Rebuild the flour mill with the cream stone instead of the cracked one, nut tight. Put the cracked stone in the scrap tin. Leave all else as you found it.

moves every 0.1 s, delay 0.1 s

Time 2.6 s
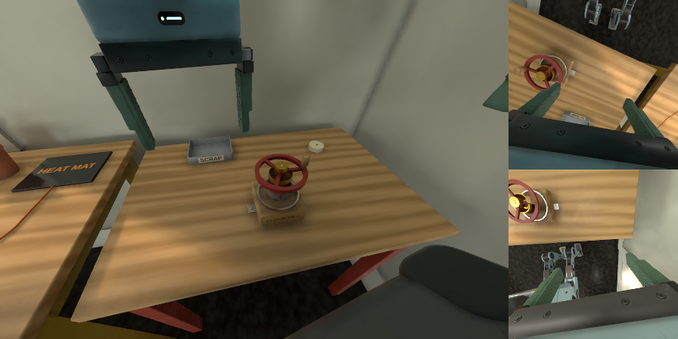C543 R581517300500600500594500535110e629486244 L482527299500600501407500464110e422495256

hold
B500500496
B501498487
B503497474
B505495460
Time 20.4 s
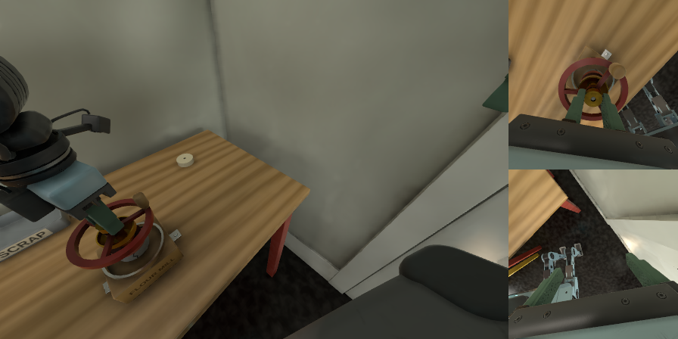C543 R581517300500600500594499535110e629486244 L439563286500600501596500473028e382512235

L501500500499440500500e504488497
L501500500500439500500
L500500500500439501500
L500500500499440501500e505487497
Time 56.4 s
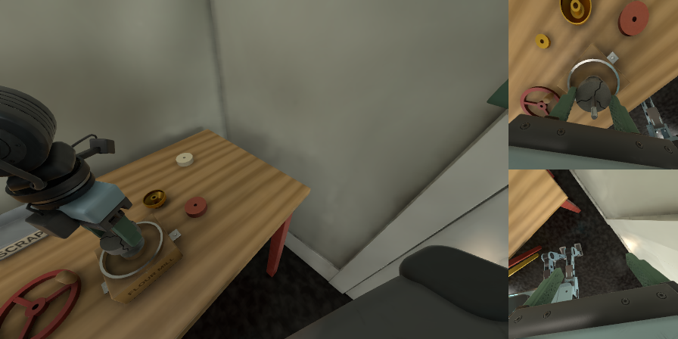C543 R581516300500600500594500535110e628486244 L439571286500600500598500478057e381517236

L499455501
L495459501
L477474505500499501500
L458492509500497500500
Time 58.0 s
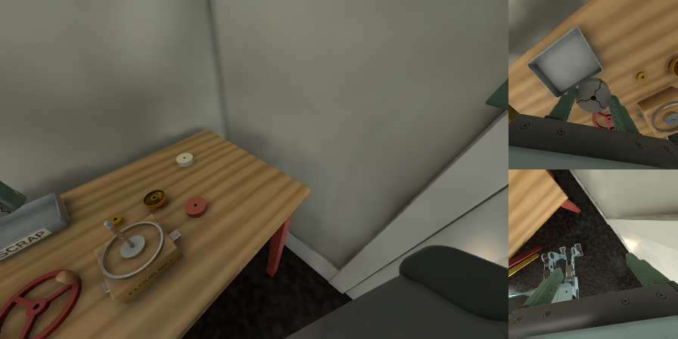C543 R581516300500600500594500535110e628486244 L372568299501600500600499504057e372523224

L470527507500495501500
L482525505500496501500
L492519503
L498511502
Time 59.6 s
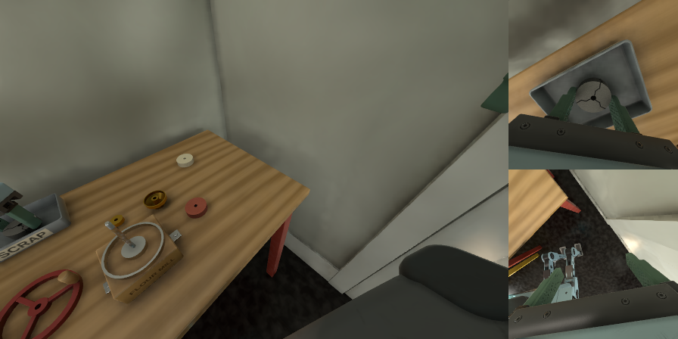C543 R581517301500600500594500535110e629486244 L356595302499600500599501512057e372535227

hold
hold
L500501500500500500512
hold
hold
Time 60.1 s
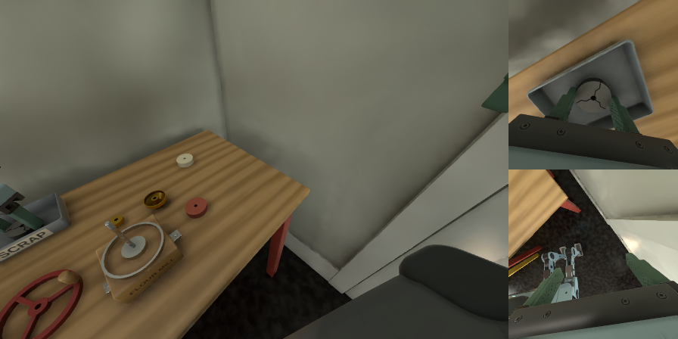C543 R581517301500600500594500535110e629486244 L356596302500600500599500512058e372535227

hold
L500498500
L500492500
L500484500
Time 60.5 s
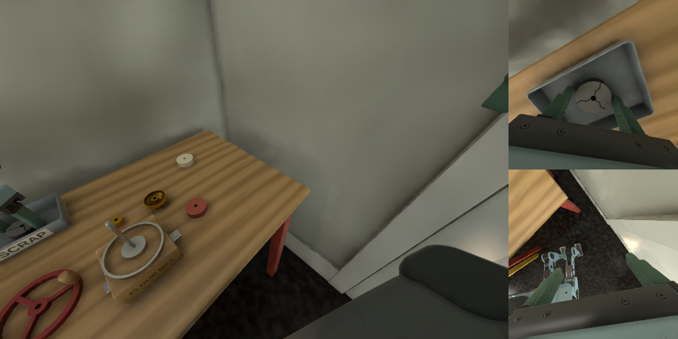C543 R581517301500600500594500535110e629486244 L356596302500600500599500512069e372535227

L502475502500504500500
L503471505500510500504
L506475511500517500500
L508483513500520500500
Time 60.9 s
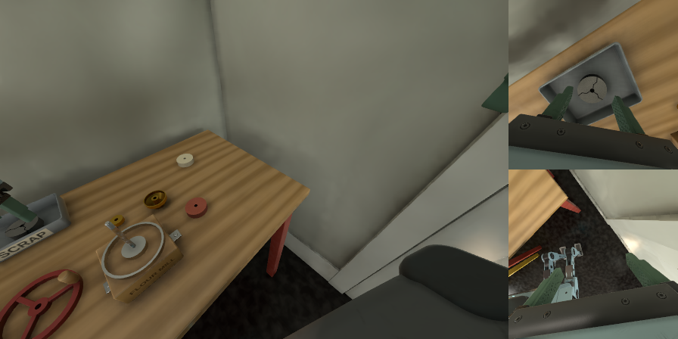C543 R581517301500600500594499535110e629486244 L356587303500600500600500506072e373532228

L508490512500518500500
L505496509500513500500
L503499505500507500500
hold
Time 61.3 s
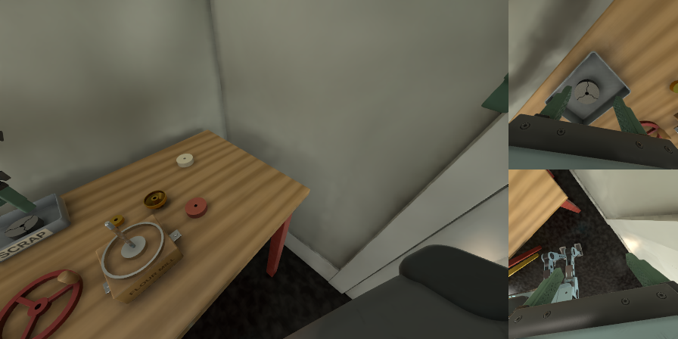C543 R581517301500600500594499535110e629486244 L359582308500600500598500480073e376530233

hold
B500500499
B500500492
B500500480
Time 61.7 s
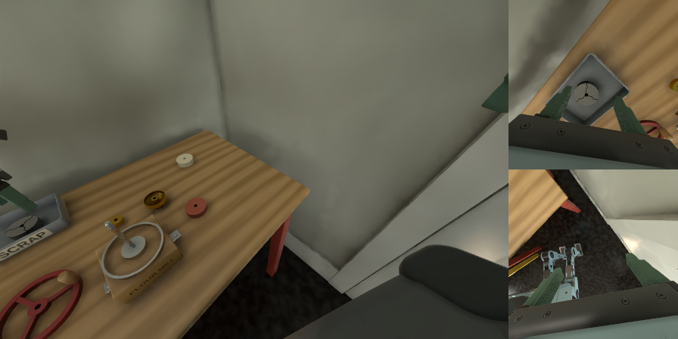C543 R581517301500600500594499535110e628486244 L360582308500600500598500478073e376530233

B500500465
L501500501 B500500452
B500500441
B500500433
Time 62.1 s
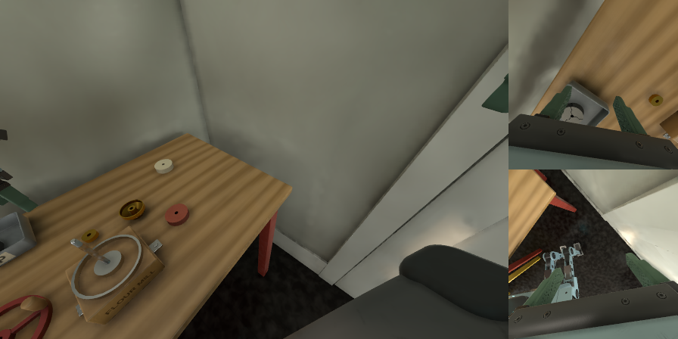C543 R581517301500600500594500535110e627486247 L360582309500600500598500478073e375530230

B500500428
B500500427
B500500428
B500500433
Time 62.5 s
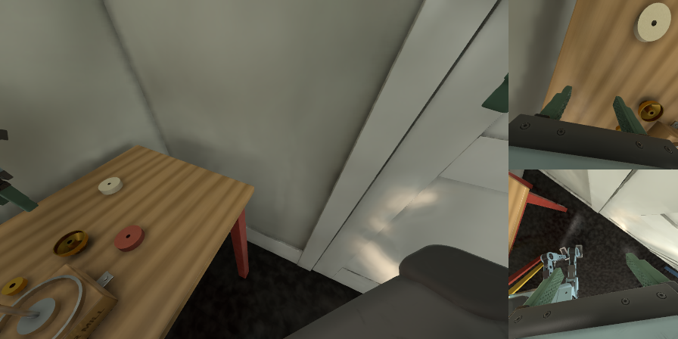C543 R581517301500600500594500535110e627486247 L360582309500600500598500478073e375530230

B500500441
B500500452
B500500465
B500500479
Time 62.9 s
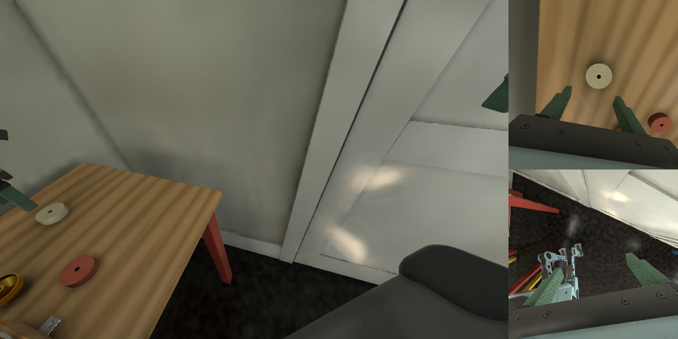C543 R581517301500600500594500535110e628486246 L360582309500600500598500478073e376530232

hold
hold
hold
L500500500
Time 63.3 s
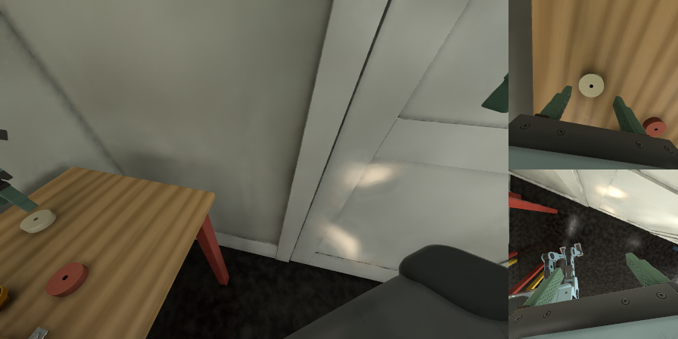C543 R581517301500600500594500535110e629486244 L360582309500600500598500478073e376530234

hold
hold
L500509499
L500517498
L500522498
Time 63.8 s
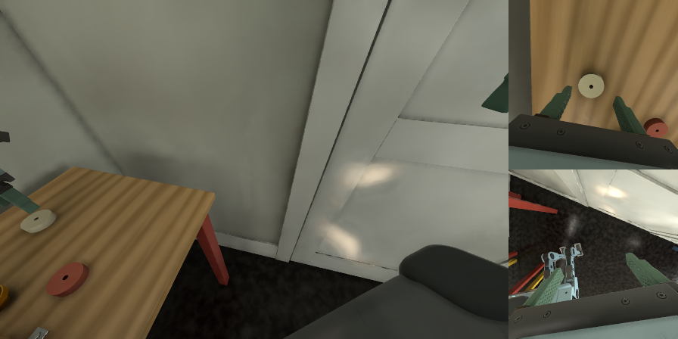C543 R581517301500600500594500535110e629486244 L360584308500600500598500478073e376531233

L500520499
L500515500
L499507500
hold
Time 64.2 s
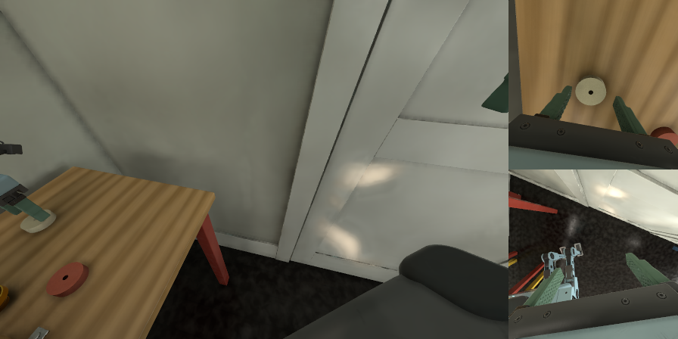C543 R581517301500600500594500535110e629486244 L360591308500600500598500478073e375534233

L500501500
hold
hold
L498505500
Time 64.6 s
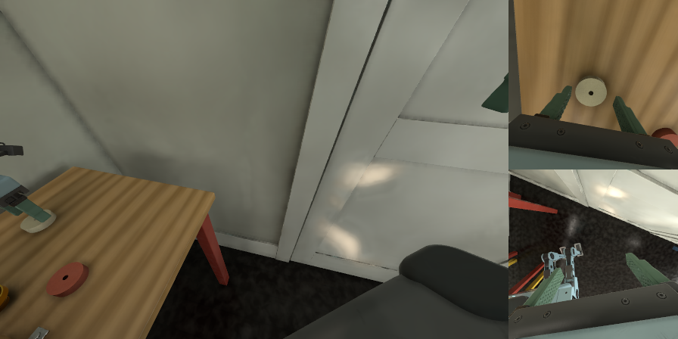C543 R581517301500600500594500535110e629486244 L360592308500600500598500478073e375535233

L496510500
L497511500
L499509500
L500506500
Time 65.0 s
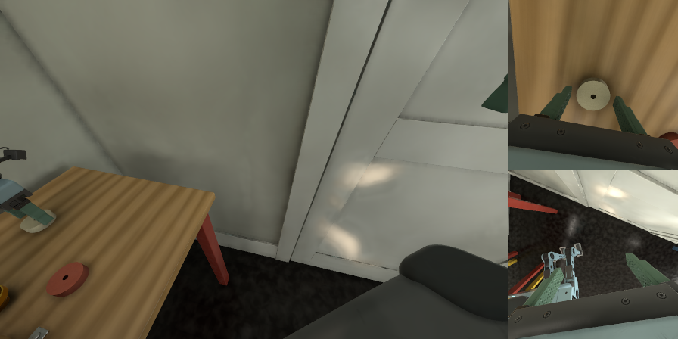C543 R581517301500600500594500535110e629486244 L359595308500600500598500478073e375536233

L500503500
L500501500
L500500500500500500469
hold
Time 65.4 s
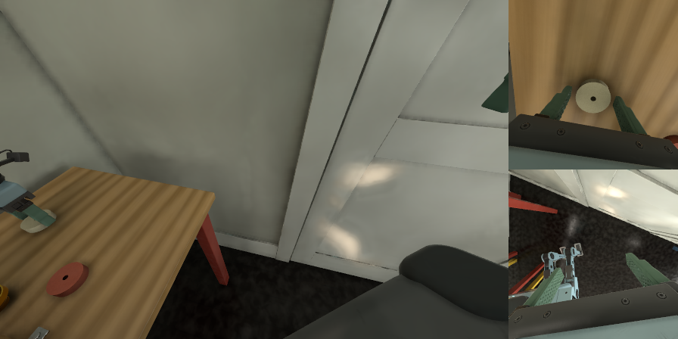C543 R581517301500600500594500535110e629486244 L359597308500600500598500478073e375537233

L500500500
hold
hold
hold
L500490500
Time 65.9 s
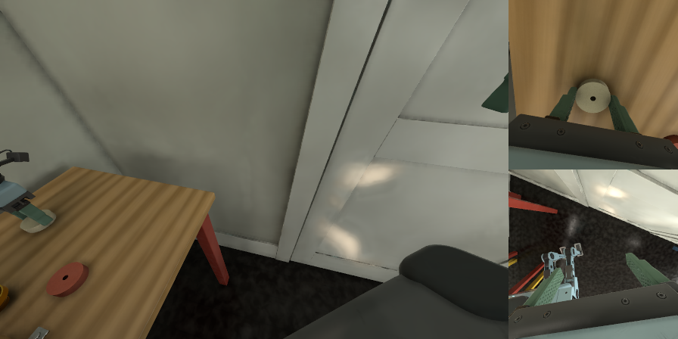C543 R581517301500600500594500535110e629486244 L358597308500600500598500478056e375537233

L501479499
L509465497
L519458495
L530457492
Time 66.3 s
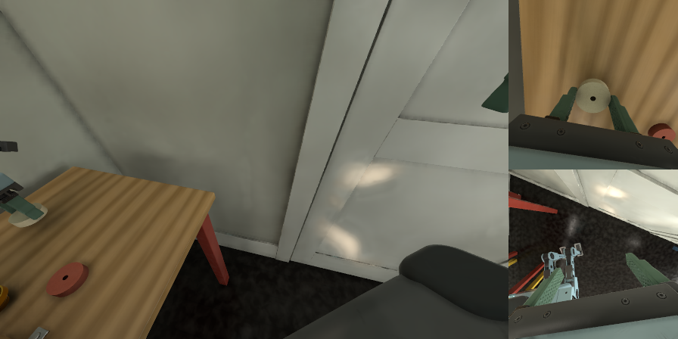C543 R581517301500600500594500535110e629486244 L361586307500600500598500478056e375533232

L539462489499500499500
L544468487e498483490
L547471487e499484491
L549475486e500487494
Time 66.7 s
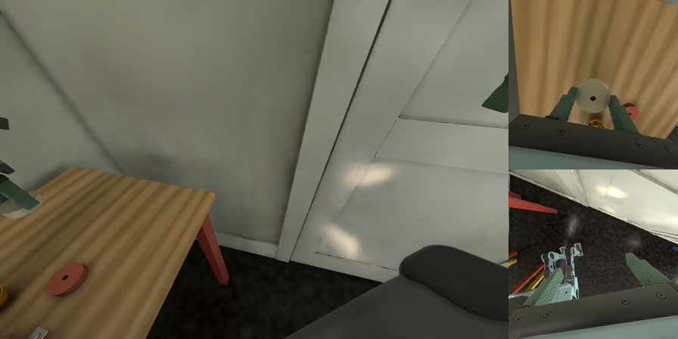C543 R581517301500600500594500535110e629486244 L378570303500600500598500478056e373526227

L551477486e502487498
L552480486
L553482486
L554485486499500500500
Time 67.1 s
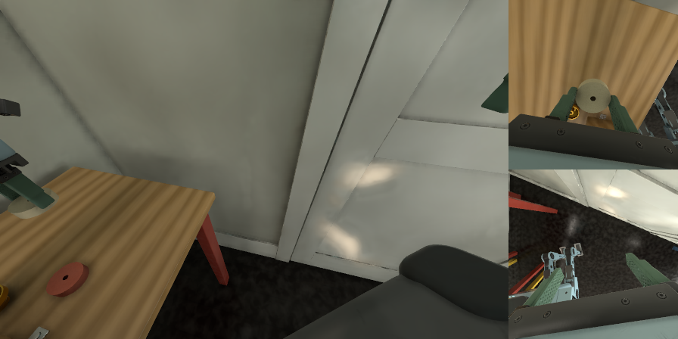C543 R581517301500600500594500535110e629486244 L400561297500600501598500478056e374520225

L554486486
L554489486
L552491486e512485512
L545494487
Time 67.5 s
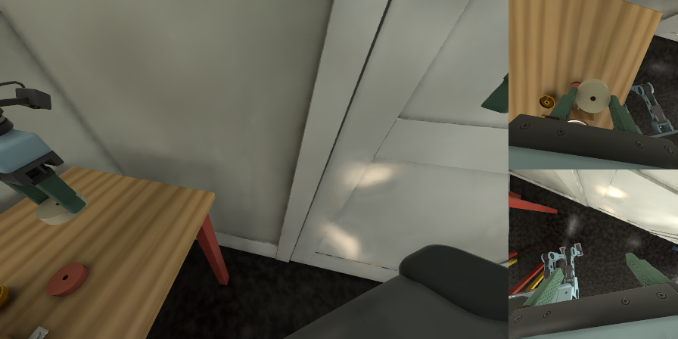C543 R581517301500600500594499535110e629486244 L423555291500600500598501478056e377516229

L538496489
L528498493
L518500496
L509500498
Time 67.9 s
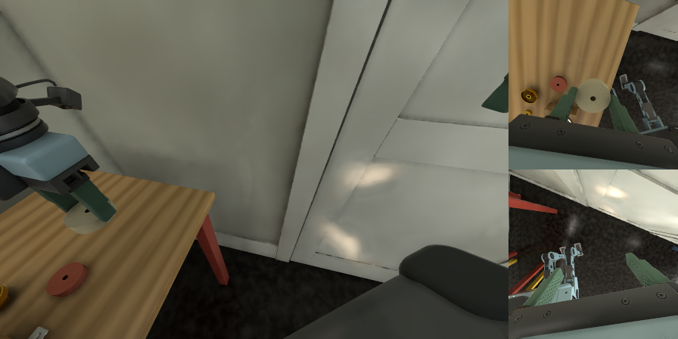C543 R581517301500600500594500535110e628486244 L437554287500600500598500478056e382511234

hold
hold
hold
B500500504
B500500514
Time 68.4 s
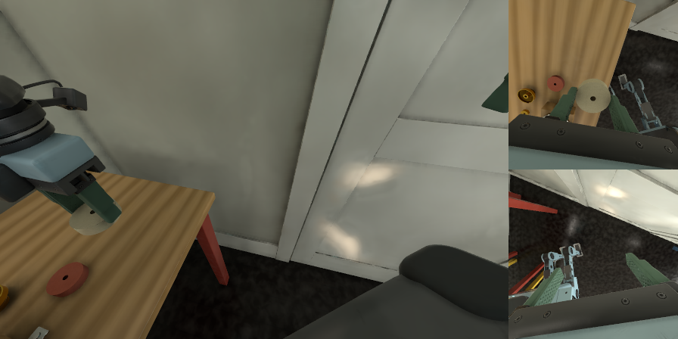C543 R581517301500600500594500535110e629486244 L439554287500600500598500478056e383511235

B500500528
B500500542
B500500554
B500500564
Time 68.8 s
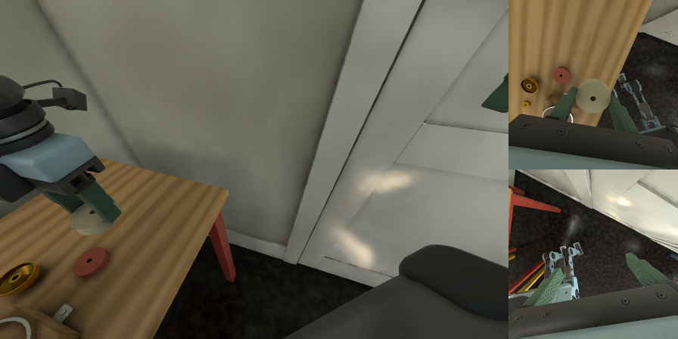C543 R581517301500600500594500535110e630486242 L439554287500600500598500478056e384511238

B500500570
B500500573
B500500572
B500500568
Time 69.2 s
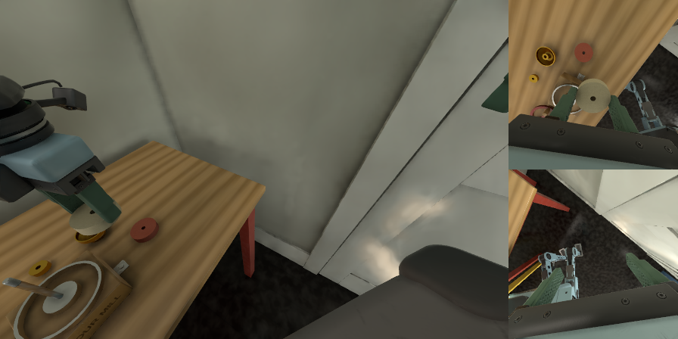C543 R581517301501600500594499535110e630486241 L439554287500600500598500478056e384511239

B500500561
B500500552
B500500540
B500500526
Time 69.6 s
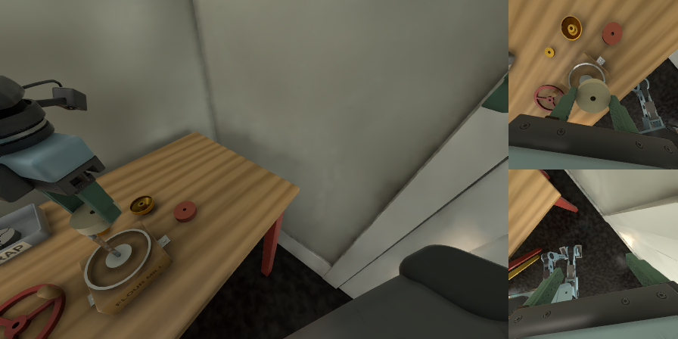C543 R581517300501600500594499535110e629486242 L439554287500600500598500478056e384511237

B500500512
hold
hold
hold
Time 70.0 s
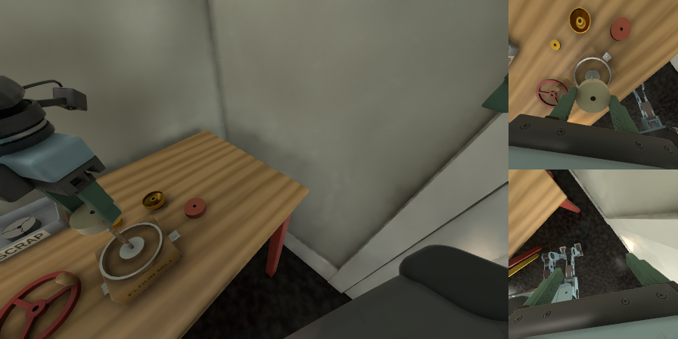C543 R581517301500600500594499535110e628486244 L439554287500600500598500478056e383511235

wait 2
L499500499
L497502498
L497504498
L499505499
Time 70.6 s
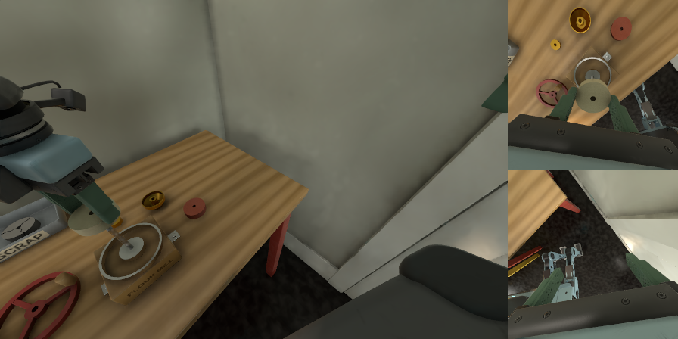C543 R581517301500600500594500535110e629486244 L438554286500600500598500478056e382511235

L500505500
L500505500
L500505500
L500505500
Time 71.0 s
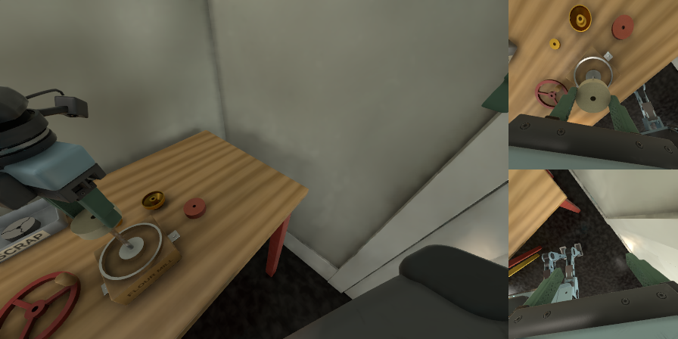C543 R581517301500600500594500535110e629486244 L438557286500600500598500478056e382512235

L500506500
L500506500
L500505500
L500505500
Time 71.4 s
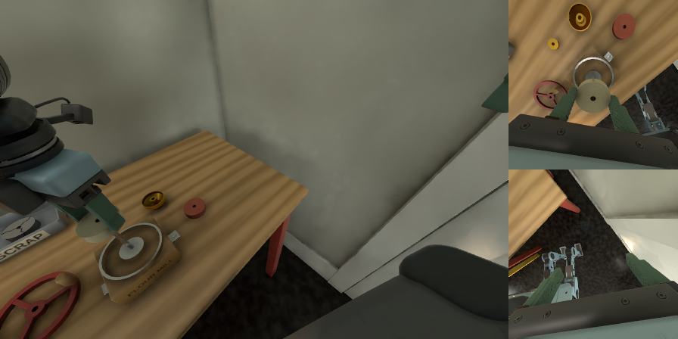C543 R581517301500600500594500535110e629486244 L438559286500600500598500478056e381514235

L500506500
L500506500
L500505500
L500504500
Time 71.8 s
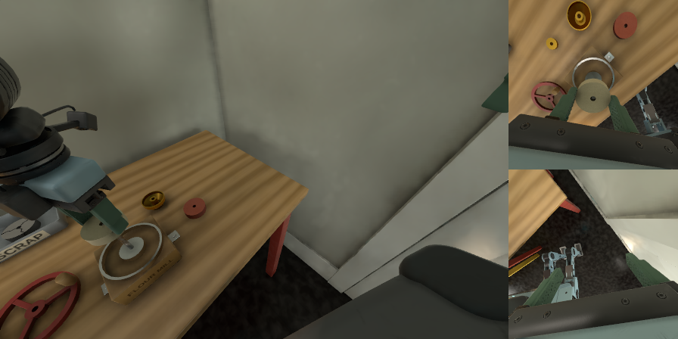C543 R581517301500600500594500535110e629486244 L438562286500600500598500478056e381515235

L500500500
hold
hold
hold
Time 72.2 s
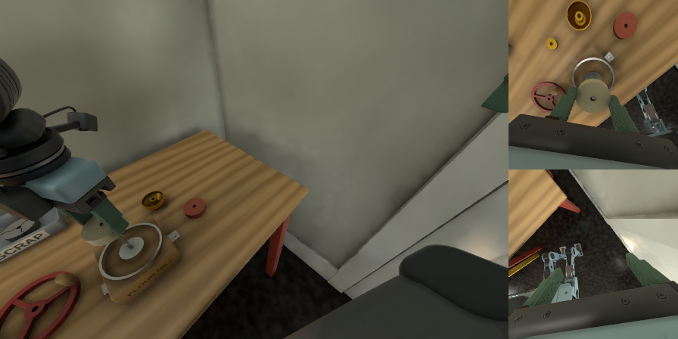C543 R581517301500600500594500535110e629486244 L438562286500600500598500478056e381515235

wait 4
L501500501
L501501501
L499501500
L499500499
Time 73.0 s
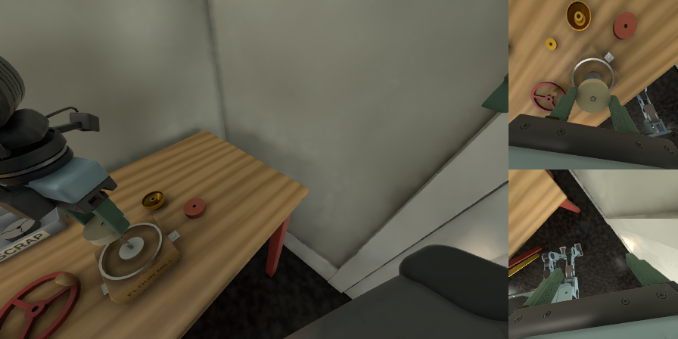C543 R581517301500600500594500535110e629486244 L438562286500600500598500478056e381515235

L500500499
L500502500
L500503500
L500502500
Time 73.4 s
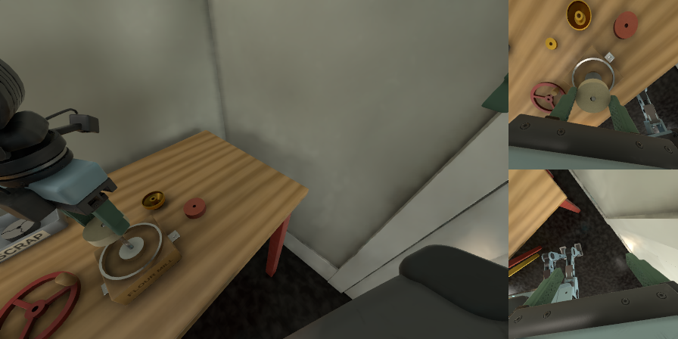C543 R581517301500600500594500535110e629486244 L438563286500600500598500478056e381515235

hold
hold
L500511500
L500523500
L500532500
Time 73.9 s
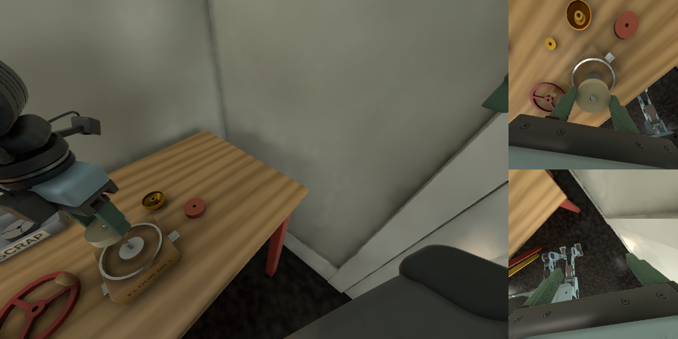C543 R581517301500600500594500535110e629486244 L438565286500600500598500478056e381516235

L500534500
L500528500
L500519500
L501511499
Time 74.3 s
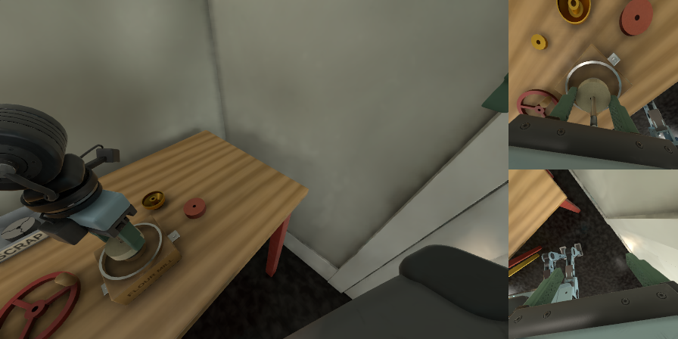C543 R581517301500600500594500535110e629486244 L438578286500600500598500478056e380523237

L500506500
L500503500
hold
hold
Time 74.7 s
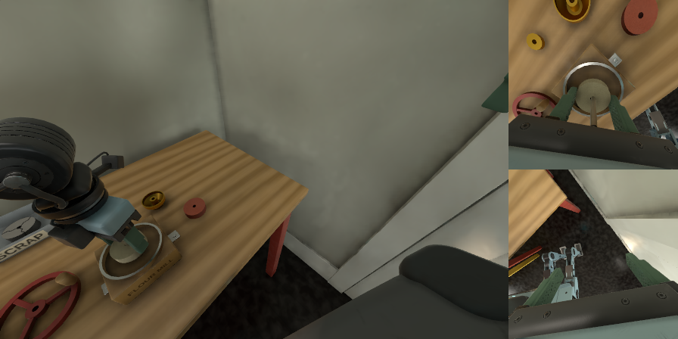C543 R581517301500600500594500535110e629486244 L438581286500600500598500478056e379525237

L500500500
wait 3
L500500500500500500517
hold
hold
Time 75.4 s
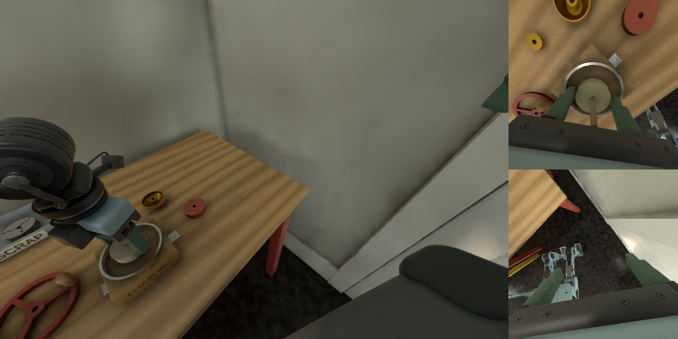C543 R581517301500600500594500535110e629486244 L438581286500600500598500478070e379525237

hold
L500498500
L500492500
L503486505
L511484517
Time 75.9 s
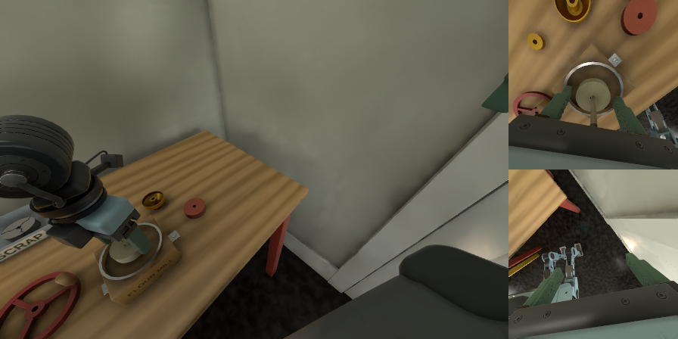C543 R581517301500600500594500535110e629486244 L438580286500600500598500478073e379524237

L520488530
L525497539
L526508542
L526515542e534504533
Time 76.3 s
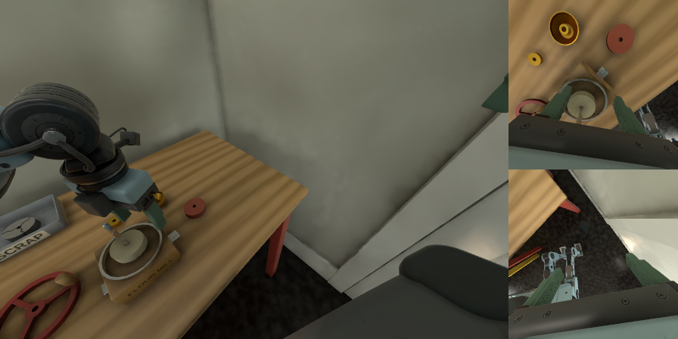C543 R581517301500600500594499535110e629486244 L445575297500600500598500478073e388522247

L525520538
L521523533
L515526525
L509525516
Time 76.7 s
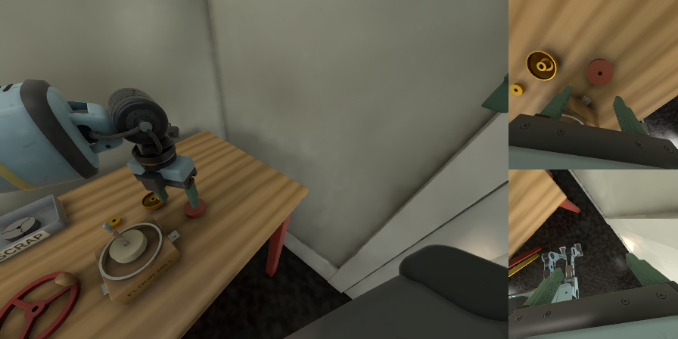C543 R581517301500600500594499535110e628486244 L456583314500600499598500478073e402525260

L505520508501499500500
L502512502
L500506500
hold
